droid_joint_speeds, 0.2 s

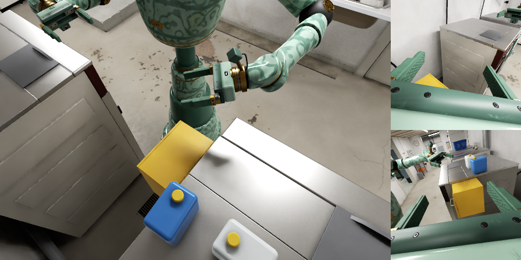R joints 14 25 -7 108 -99 87 -86, 401 -106 1330, 9 99 -7, 100 -9 -1, 110. L joints -31 55 26 113 -63 56 -100, 377 347 1310, 62 -76 -18, -78 -60 -17, 110. Torso joints 627. Camera 680 640 1774, -39 -36 -85, -61 79 -5

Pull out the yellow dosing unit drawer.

[-0.01, 0.00, 0.00, -0.01, 0.00, 0.00, -0.02, 0.00, 0.23, 0.39, -1.09, 0.08, 0.26, -0.91, -0.57, 0.00, 0.006]
